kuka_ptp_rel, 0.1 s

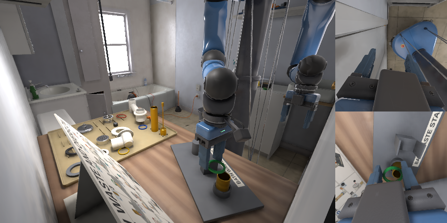R joints -6 34 60 0 -93 135, 630 -158 958, 1 0 -100, -78 63 0, 46. L joints -15 -22 130 0 -101 -25, 308 154 971, 12 -3 -99, -64 -77 -5, 70. Torso joints 816. Base. Camera 1018 -164 1268, -88 -28 -39, -30 95 -1

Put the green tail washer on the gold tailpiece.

R: PTP_REL {A1 -0.72, A2 0.17, A3 -0.98, A4 0.00, A5 0.82, A6 0.72}
R: GRIP(36.6)
L: PTP_REL {A1 -0.01, A2 -0.05, A3 0.05, A4 0.00, A5 0.02, A6 0.01}
